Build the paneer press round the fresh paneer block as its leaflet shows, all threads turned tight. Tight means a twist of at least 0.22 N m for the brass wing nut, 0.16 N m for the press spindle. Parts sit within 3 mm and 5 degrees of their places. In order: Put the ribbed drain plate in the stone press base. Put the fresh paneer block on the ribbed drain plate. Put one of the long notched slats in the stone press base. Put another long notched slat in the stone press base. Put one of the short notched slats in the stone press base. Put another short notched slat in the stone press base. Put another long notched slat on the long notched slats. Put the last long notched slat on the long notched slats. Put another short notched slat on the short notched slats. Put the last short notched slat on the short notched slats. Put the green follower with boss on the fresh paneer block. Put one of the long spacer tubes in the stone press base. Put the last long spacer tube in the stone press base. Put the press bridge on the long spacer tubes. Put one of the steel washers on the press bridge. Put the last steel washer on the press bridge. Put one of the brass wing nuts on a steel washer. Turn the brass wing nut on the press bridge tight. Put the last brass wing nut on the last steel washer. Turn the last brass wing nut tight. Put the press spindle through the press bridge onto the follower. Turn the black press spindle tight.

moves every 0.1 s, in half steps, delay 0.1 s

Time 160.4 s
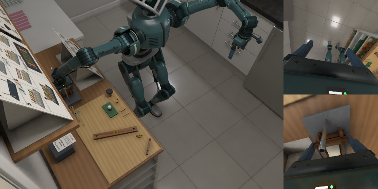C554 R373833499492599514417501444103e429726475 L638754511501600499424500435110e622712583

hold
hold
R500500500500500500510
hold
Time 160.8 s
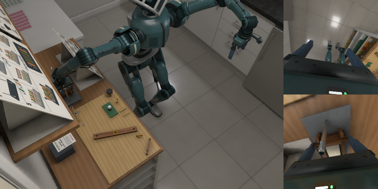C554 R373833499492599514417501444108e429727475 L638754511501600499424500435110e622712583

hold
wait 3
R500490500
R502478499
R500456500
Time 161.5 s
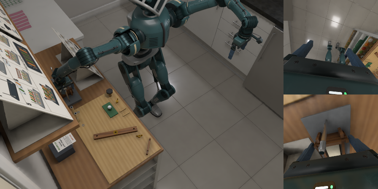C554 R373832499492599514417501444110e430725475 L638754511501600499424500435110e622712583

R500434500
R503414497500502500500
R513406494500506500500
R533416480500516500500
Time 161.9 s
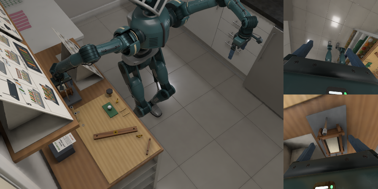C554 R373817498492599514417501445110e438717475 L638754511501600499424500435110e622712583

R551436465500526500500
R572464445502538499500
R584484432502546499500
R590496420502550499500
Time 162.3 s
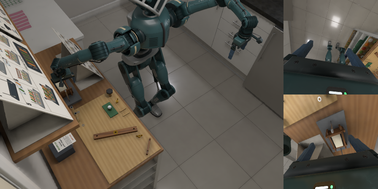C554 R385805490495599516407501464110e455713470 L638754511501600499424500435110e622712583

R590500412500552500500
R589500410500554500500
R588500409500554500500
R592500410499550498500
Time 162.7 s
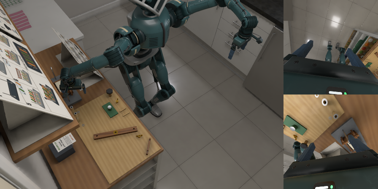C554 R404805472500598518400500501110e473717464 L638754511501600499424500435110e622712583

R596500415499550498500
R601500421499550498500
R604500429500548500500
R610500435500548500500
